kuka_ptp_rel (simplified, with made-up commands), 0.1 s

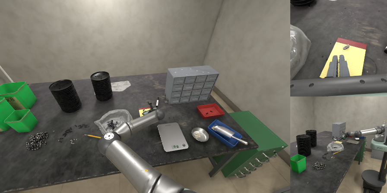R joints -46 96 -76 106 -28 -78 -97, 691 21 55, 73 29 -62, 40 -92 3, 4. Torso joints 528. Base. Camera 17 135 790, 76 -13 -64, -17 -99 0

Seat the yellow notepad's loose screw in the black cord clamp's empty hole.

PTP_REL {A1 2.79, A2 0.44, A3 -3.16, A4 -5.59, A5 -6.50, A6 -4.04, A7 -1.10}
GRIP(0.0)
